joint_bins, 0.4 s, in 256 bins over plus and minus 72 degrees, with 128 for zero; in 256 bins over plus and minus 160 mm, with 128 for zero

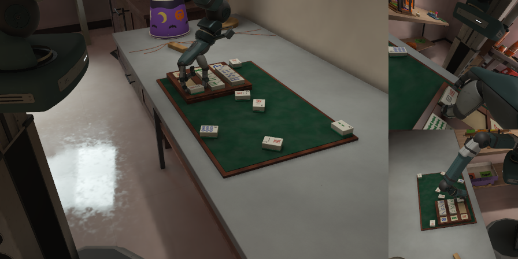R joints -41 61 79 78 -158, 413 274 916, 11 -21 -97, -92 -40 -1, 26, tips 15 18 124, 15 74 125, 6 45 63. Torso joints 747. Base. Camera 489 -762 1412, -7 84 -53, 100 5 -6

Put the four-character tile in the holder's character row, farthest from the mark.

129 128 129 127 127 28 128 126 128 127 129 128 128 128 129 128 128 128 128
